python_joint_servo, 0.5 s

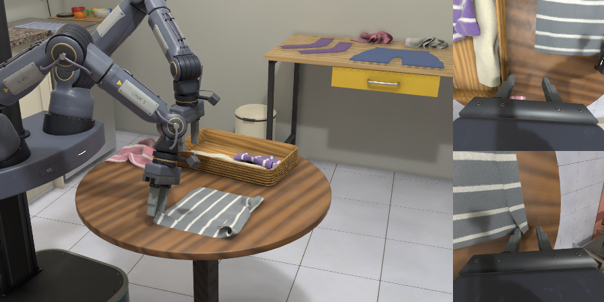R joints -25 67 -9 73 -38 64 44, 545 -93 31, 0 -42 -91, 0 -91 42, 32. L joints 4 40 19 93 -38 58 31, 501 152 122, 0 -1 -100, -5 -100 0, 58. Torso joints 440. Camera 1275 -1134 731, -42 82 -39, 89 45 0
right.servo_j([-0.443, 1.169, -0.157, 1.271, -0.656, 1.115, 0.776])
right.gripper.move(0.032)
left.servo_j([0.065, 0.701, 0.327, 1.630, -0.661, 1.016, 0.548])
left.gripper.move(0.058)
torso.move(0.440)

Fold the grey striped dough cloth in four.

right.servo_j([-0.433, 1.152, -0.160, 1.279, -0.658, 1.115, 0.762])
